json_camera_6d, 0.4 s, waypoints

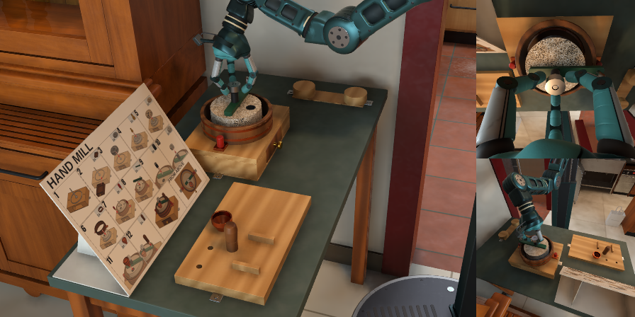R -10 -188 1663, 6 82 57, 79 -39 47, 39, tips 0 -27 152, 24 14 152, -24 14 152. Base. Camera 1785, -6 -82 -57
{"arm": {"position": [-0.010, -0.188, 1.663], "rotation": [-0.612, -0.421, 0.670, 0.789, -0.393, 0.473], "gripper": 0.039, "thumb": [0.000, -0.027, 0.152], "index": [0.024, 0.014, 0.152], "middle": [-0.024, 0.014, 0.152]}, "base": [0.000, 0.000, 0.000]}

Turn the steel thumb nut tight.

{"arm": {"position": [-0.011, -0.189, 1.663], "rotation": [-0.979, -0.058, 0.196, 0.194, -0.569, 0.799], "gripper": 0.029, "thumb": [0.000, -0.022, 0.152], "index": [0.021, 0.012, 0.152], "middle": [-0.019, 0.011, 0.152]}, "base": [0.000, 0.000, 0.000]}
